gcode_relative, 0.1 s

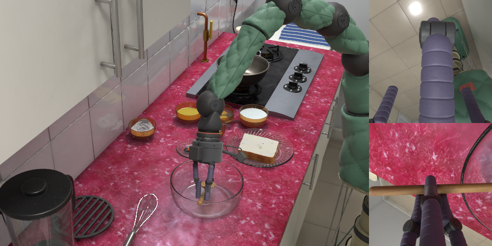R 616 -480 137, 46 14 -88, -60 -67 -43, 18. L 495 -31 286, 0 0 -100, 0 -100 0, 102. Camera 1583 -127 1007, -78 -33 -53, -40 92 1

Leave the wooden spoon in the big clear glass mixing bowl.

T1 G91 G1 X-0.1 Y0.1 Z-2.8 A-0.1 B0.1 C0.1 S0.0
